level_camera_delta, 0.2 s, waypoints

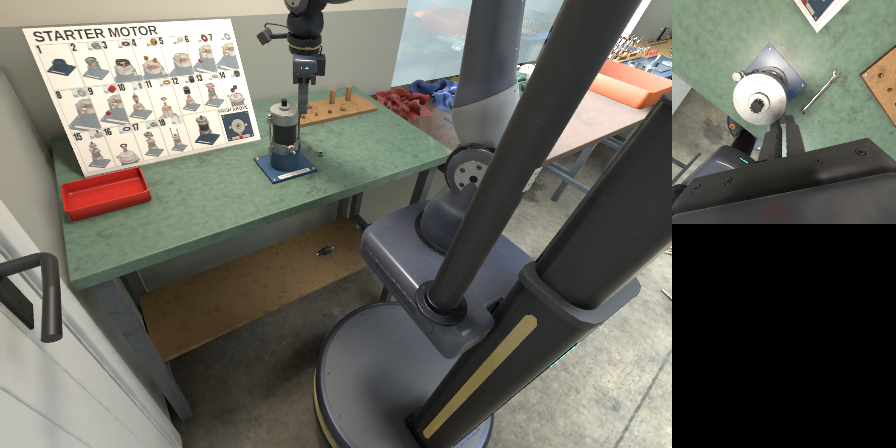R -45 349 755, 0 100 0, -10 0 100, 9. Base. Camera 1353, 6 69 72, 100 -9 0

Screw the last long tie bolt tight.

R500500500500502500497
